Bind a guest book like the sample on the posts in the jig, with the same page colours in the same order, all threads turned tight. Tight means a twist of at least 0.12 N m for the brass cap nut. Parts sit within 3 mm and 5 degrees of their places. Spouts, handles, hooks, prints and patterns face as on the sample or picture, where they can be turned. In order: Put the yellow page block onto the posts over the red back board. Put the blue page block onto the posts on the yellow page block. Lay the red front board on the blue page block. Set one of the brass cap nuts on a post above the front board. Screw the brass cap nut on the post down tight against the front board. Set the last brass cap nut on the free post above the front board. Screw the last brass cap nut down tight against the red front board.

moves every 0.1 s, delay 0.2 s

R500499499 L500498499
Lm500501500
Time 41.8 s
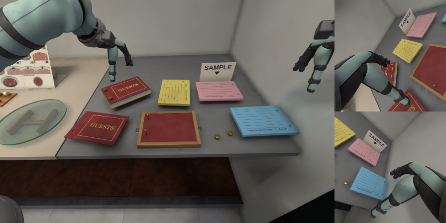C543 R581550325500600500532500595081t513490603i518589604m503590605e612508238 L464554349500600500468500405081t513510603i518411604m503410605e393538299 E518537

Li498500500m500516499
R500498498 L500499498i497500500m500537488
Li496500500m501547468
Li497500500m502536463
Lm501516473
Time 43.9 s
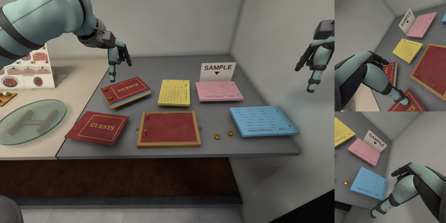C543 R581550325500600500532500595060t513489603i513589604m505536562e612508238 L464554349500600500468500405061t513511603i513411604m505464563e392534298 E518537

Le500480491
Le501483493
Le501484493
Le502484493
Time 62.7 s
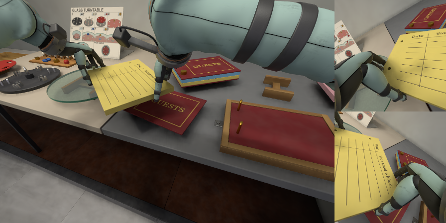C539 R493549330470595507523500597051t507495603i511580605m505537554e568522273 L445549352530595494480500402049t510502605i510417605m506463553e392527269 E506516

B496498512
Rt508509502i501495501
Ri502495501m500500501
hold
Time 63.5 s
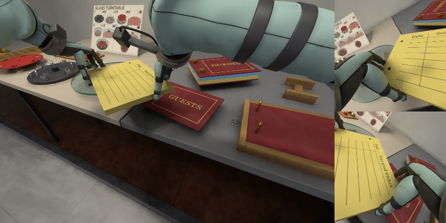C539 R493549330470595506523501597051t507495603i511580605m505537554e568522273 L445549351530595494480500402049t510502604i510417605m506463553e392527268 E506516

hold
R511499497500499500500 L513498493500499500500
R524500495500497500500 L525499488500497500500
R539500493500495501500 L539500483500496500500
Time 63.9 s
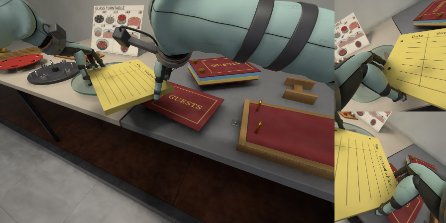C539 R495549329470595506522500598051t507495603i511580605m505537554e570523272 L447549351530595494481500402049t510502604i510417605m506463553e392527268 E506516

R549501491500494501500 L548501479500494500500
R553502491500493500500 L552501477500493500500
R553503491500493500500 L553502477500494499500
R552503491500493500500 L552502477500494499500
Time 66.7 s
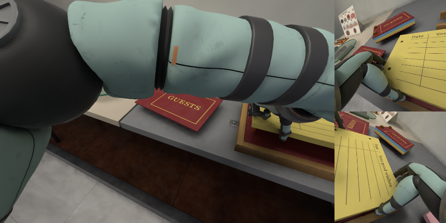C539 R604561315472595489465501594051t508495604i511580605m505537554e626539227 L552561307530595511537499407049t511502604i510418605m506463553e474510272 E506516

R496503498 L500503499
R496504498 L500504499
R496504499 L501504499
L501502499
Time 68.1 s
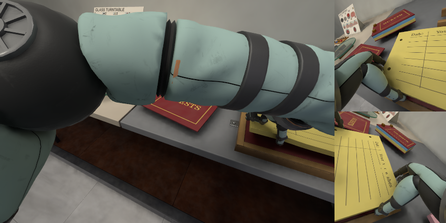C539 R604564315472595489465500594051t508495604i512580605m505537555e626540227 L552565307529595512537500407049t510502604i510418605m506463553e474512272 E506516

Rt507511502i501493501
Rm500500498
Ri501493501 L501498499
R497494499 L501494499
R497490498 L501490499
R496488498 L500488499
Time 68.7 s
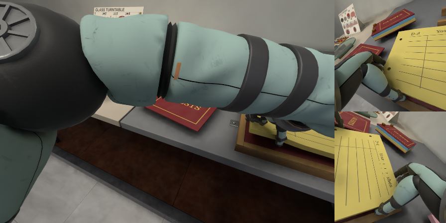C539 R604565315472595489465500594051t508495604i511580605m505537554e626541227 L552565307529595512538500407049t510502604i510418605m506463553e474512273 E506516

R496488498 L500488498
R496491498 L500491498
R496494498
hold
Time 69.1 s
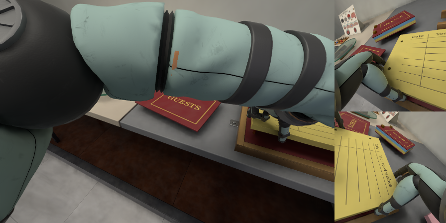C539 R604561315472595489465501594051t508495604i511580605m505537553e626540228 L552562307529595511537499407049t510502604i510418605m506463553e474510272 E506516

hold
R496499499 L500498500500500500500
R496501500499500501500 L500499501499500500500
R496502500 L500501500
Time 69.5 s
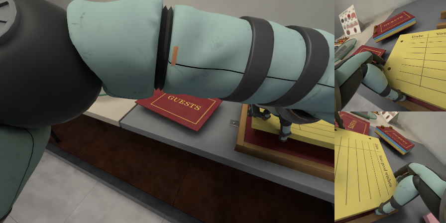C539 R604561315472595489465501594051t508495604i511580605m505537553e626539228 L552561306530595511537499407049t511502604i510418605m506463553e474510272 E506516

R497502499 L501502499
R497501499 L501501499
R497499499 L501499500
L500499500
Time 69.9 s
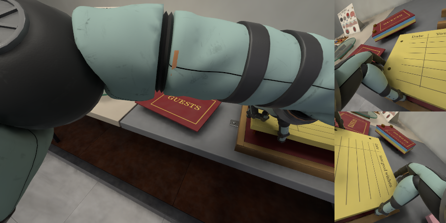C539 R604563315471595488465501593051t508495604i511580605m505537553e626540228 L552563307529595510537498407049t510502604i510418605m506463553e474511272 E506516

R495498499 L499498500500500500500
R495498498 L499498499
hold
R496497497 L500497498
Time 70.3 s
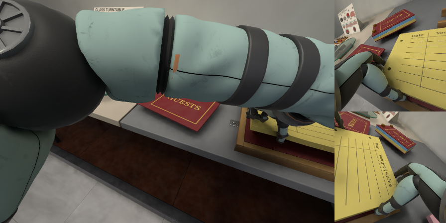C539 R604563315471595488465501593051t508495604i511580605m505537553e626541229 L552563307529595510538499407049t510502604i510418605m506463553e474512272 E506516

R497497497 L501497497
R498496498 L502497498
R498496499 L502497499
L501497500
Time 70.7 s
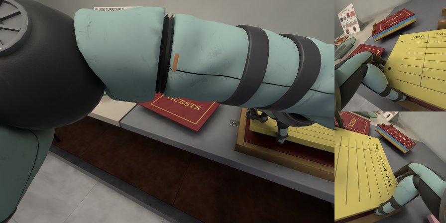C539 R604564315472595488465501594051t508495604i511580605m505537553e626540228 L552563307529595510538498407049t511502604i510418605m506463553e474511272 E506516

R497497500 L501497501
R496499499 L500499500
R495501498t506510502i502494501 L500501499
L500500499
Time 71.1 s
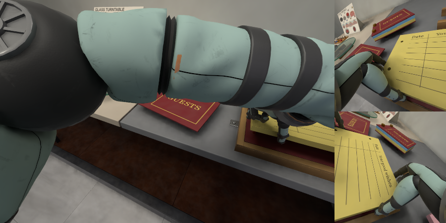C539 R604563315471595488465501594051t508495604i511580605m505537553e626541228 L553563307529595510538498407050t510503604i510419605m506463553e474512272 E506516

hold
hold
R496503498 L500503499
R497509498 L500509499
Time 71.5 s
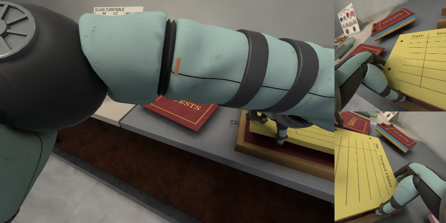C539 R604564315472595488465501594051t507495604i511580605m505537553e626541228 L552564307529595510538498407050t510503604i510419605m506463553e474512272 E506516

R498511499 L500512498
R499510499 L499512498
R498506499 L499507499
Ri501495501 Lt503494501m500499500
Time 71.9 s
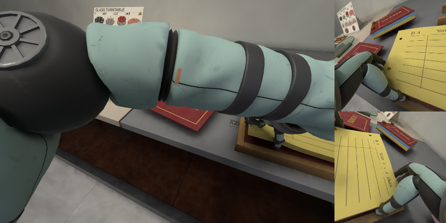C539 R604568315471595488465501594051t507495604i512580605m505537553e626542228 L552568307529595511538499407049t511502604i510419605m506463553e475514273 E506516

R497499499t505507502i501496501m500500501 Lt503495501i502508502
Li502507502m500500501
R498499499t504505501i501497501 L499499499t502497501i502505501
R501499500t501502500i500499500 L496499498t501499500i501502500m500501500
R505499502t499500500i500501500m500500499 L492499497t500501500i499500500m500500499
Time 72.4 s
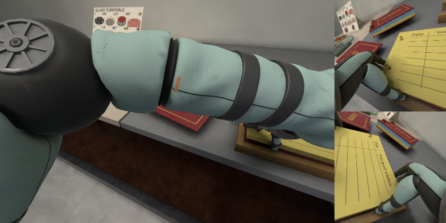C539 R604570315471595488465501594050t508496604i512579606m505537554e627543228 L552570307529595511538499407049t511502605i511419606m506462553e474514274 E506516

R508498502t499499500i499502500 L490499496i498499500
R508497502t499497500i499503500 L490497496t499503500i498498500
R505490501 L493491497
R498484500500501499500 L494484500500500500500i500499500
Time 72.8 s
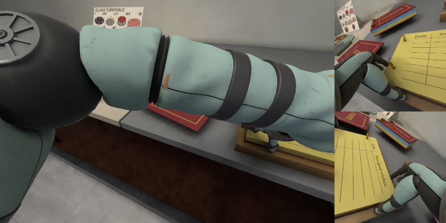C539 R607570316471595488465501594051t509496604i512581606m505537553e626543229 L549570306529595510537499407049t512502605i512418606m506463553e472513274 E506516

R482482500500504499500t502500500i500501499m500499504 L483482508500503501500t501501500m500500503
R466483502500508499500t504501500m500499506 L468484517500508501500i501499500m500500505
R452485505500511499500i501502499m500499506e497492505 L455486524500511501500i502499500
R443487506500512499500i501502500m500500505 L447487528500512501500t501501500m500500505
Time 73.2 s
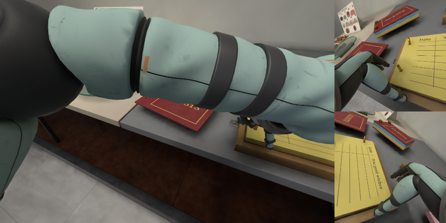C539 R605565317471595488467502594053t508493604i512582606m505537554e625542230 L545565307529595510536499407052t511505605i511417605m506463553e466510275 E506516

R439487506500513498500 L444488530500513502500m500500505
R439487506501514499500m500501502 L445488530501514502500
R439488506501514499500 L446488530501514502500m500500503
R437489507500514499500m500500501 L446489529500514502500
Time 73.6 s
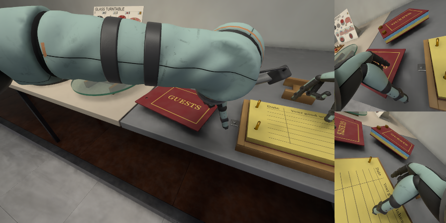C539 R583560320473596493485503599053t512494604i513585605m505536561e624538233 L524560319529596505518500402054t512506605i513416605m506463559e441512281 E506516

R437489508500514499500t501500500 L446490529500514501500
R437489507500514499500 L447490529500514501500
R437489507500514499500 L448490528501514502500
R437490508500514499500 L449490527501514502500
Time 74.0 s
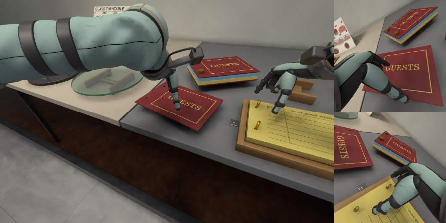C539 R556556324474597499506502600053t512494604i513584605m505537562e615535248 L501555332527596499496500400054t512506605i513416605m506463562e418519281 E506516

R437490508501514499500 L449490526501513502500
R438491508501514499500 L450491526501513502500e487511497
R439492509501514499500 L451492526501514502500e494509500
R438492509500513499500 L451492525501514502500
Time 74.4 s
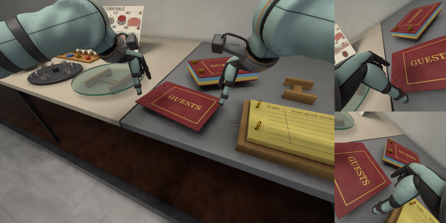C539 R528552328477597504527502596053t513495604i513584605m505536562e594527264 L478552345524597494476500403054t512506605i513416605m506463562e405525278 E506516

R438492510500513499500 L452493525501513502500
R441494509501513499500 L455494523501513502500
R453497507501511500500 L464497518501511502500
R467500505501508501500 L476499512501507502500
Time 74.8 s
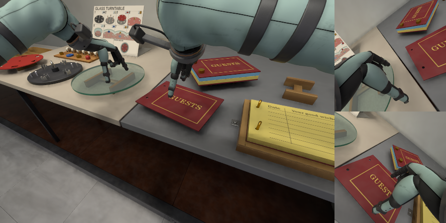C539 R501549333481598509546501589053t513495604i513584605m505536562e564518272 L457549357521597490457500410054t512506605i513416605m506463562e404529278 E506516

R485500502 L490499505500504502500
L499498500
R502499499 L502498498
R501499499500500500500
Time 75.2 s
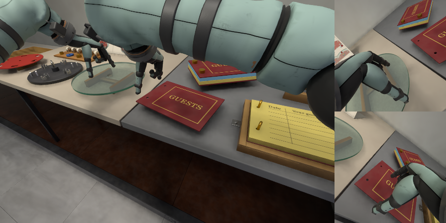C539 R486549336483598512556500583053t513495604i513584605m505536562e544518271 L445549363518598488446500416054t512506605i513416605m506463562e410530281 E506516

hold
hold
hold
R502498498
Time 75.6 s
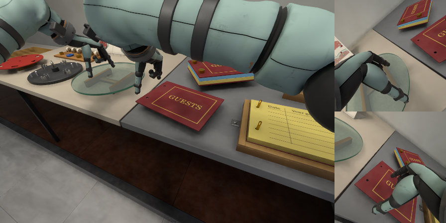C539 R486549336483598512556500583053t513495604i513584605m505536562e543518271 L445549363517598488446500416054t512506605i513416605m506463562e410530281 E506516

hold
hold
hold
B500500498
B501501494
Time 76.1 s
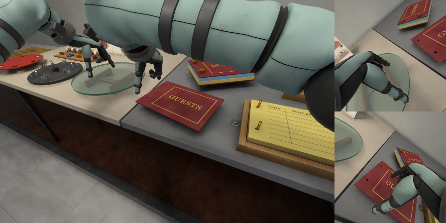C539 R486549336483598512556500583053t513495604i513584605m505536562e543518271 L445549363517598488446499416054t512506605i513416605m506463562e410530281 E506516

B503502487
B504502479
B505503472
B506504465
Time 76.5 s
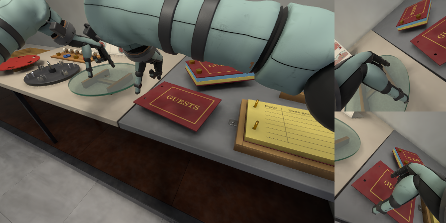C539 R486548336483598512556500583053t513495604i513584605m505536562e543518272 L445548363517598488446500416054t512506605i513416605m506463562e410530282 E506516

B507504458
L501498498 B509505452
B510506447
B511506442
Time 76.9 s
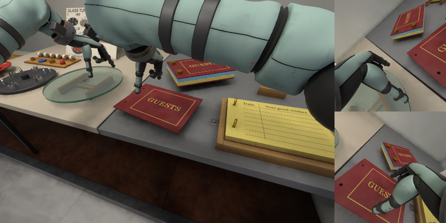C539 R486549336483598512556500583053t513495604i513584605m505536562e544518271 L445549363517598488446500416054t512506605i513416605m506463562e410530282 E506516

B512506436
B512507432
B513507428
L501498497 B514507424
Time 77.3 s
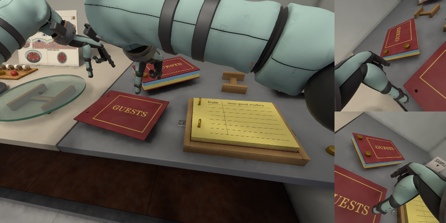C539 R486549336483598512556500583053t513495604i513584605m505536562e544518271 L445549363517598488446499416054t512506605i513416605m506463562e411530282 E506516

B515508422
B515508420
B515508418
B515508417
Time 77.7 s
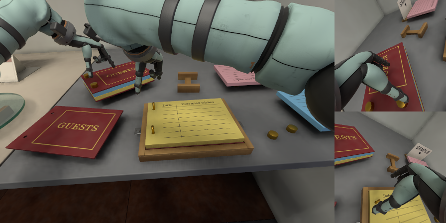C539 R486549336483598512556500583053t513495604i513584605m505536562e546518271 L445549363517598488446499416054t512506605i513416605m506463562e413530285 E506516

B515508417
B515508418
B515508419
B515508420
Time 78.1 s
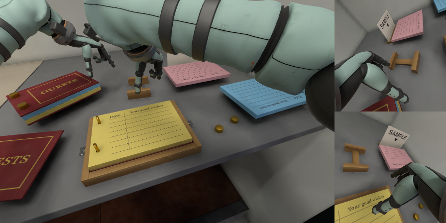C539 R486549336483598512556500583053t513495604i513584605m505536562e546518270 L445549363517598488446499416054t512506605i513416605m506463562e413530285 E506516

B514508422
B514508425
B513507429
B512506433
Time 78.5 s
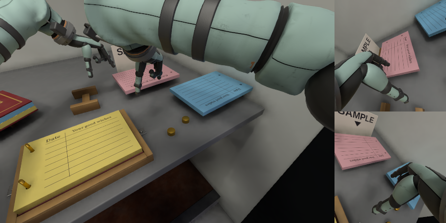C539 R486549336483598511556500583053t513495604i513584605m505536562e543518271 L445549363517598488446499416054t512506605i513416605m506463562e410530281 E506516

B511506437
B511506442
B510506448
B508505454
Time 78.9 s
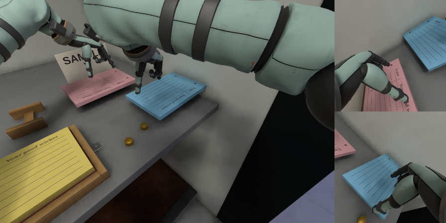C539 R486549336483598512556500583053t513495604i513584605m505536562e543518271 L445549363517598488446499416054t512506605i513416605m506463562e410530281 E506516

B507504460
B506503467
B505503474
B504502480
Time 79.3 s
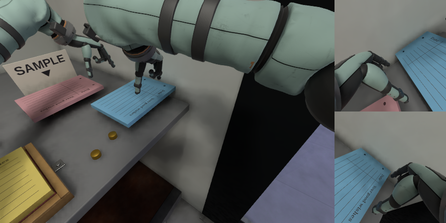C539 R486549336483598512556500583053t513495604i513584605m505536562e543518271 L445549363517598488446499416054t512506605i513416605m506463562e410530281 E506516

B502501487
hold
hold
hold
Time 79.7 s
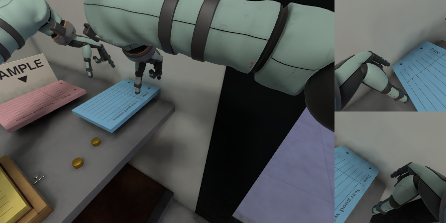C539 R486549336483598511556500583053t513495604i513584605m505536562e543518271 L445549363517598488446499416054t512506605i513416605m506463562e410530281 E506516

hold
hold
hold
hold
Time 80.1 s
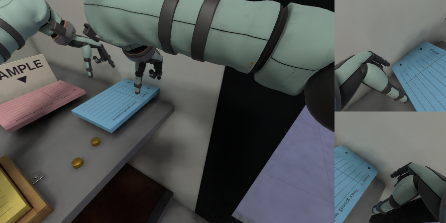C539 R486549336483598512556500583053t513495604i513584605m505536562e543518271 L445549363517598488446500416054t512506605i513416605m506463562e410530282 E506516

hold
R494511497500499500500t500505500i500495500 L493511494500499500500t500496500i500504500
R488524495500498500500 L485523491500498500500
R484528495500497500500i500496500 L481528491500497500500t500496500
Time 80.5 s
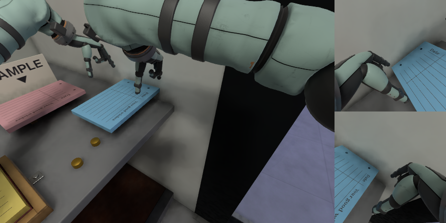C539 R484551336483598511556500583051t513496604i513583606m505536562e542519272 L443551363517598488446499416052t512505605i513417606m506463562e407531281 E506516

R485525495t500505501i500497501 L483525491t500501500
R492514496500498501500t500501500i500499500 L490514493500499500500t500496501i500505501m500500499
R499503497 L498503496t500499500i500501500m500501500
Rt500499500 Li500502500
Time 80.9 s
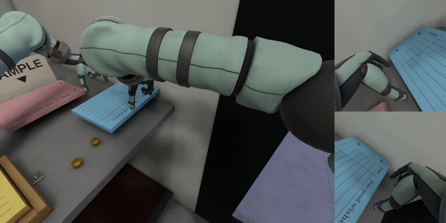C539 R479561334482598511553500585043t513501605i513578606m505536562e541524273 L437561360518598489449500414048t513502605i513421606m506463562e398536276 E506516

Lt500496500i500504500m500500498
R501499499 Lt500493501i500507501m500500497
Lt500501500i500498500m500500501
R501499499 L500498499t500503499
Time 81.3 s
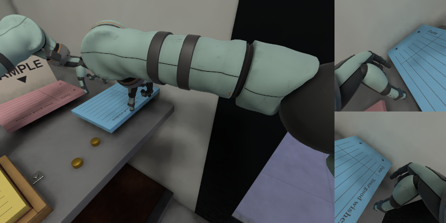C539 R479561334482598511552501585045t513500604i513578605m505536562e540524273 L437561360518598489449499414042t513499605i513425606m506463561e398537276 E506516

L500498499i500495499
hold
hold
hold
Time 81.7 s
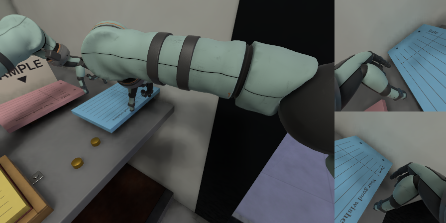C539 R479562334482598511553501585045t513500605i513578605m505536562e540525273 L436562360518598489449499414045t513500604i513421605m506464563e398537276 E506516

hold
R502501500t500498500i500503500 L501501500t500502500i500498500
R502505501501500499500 L502505501
R501511500t500498500i500502500 L502511500500499500500
R500514499 L502514499
R498510500 L504510497
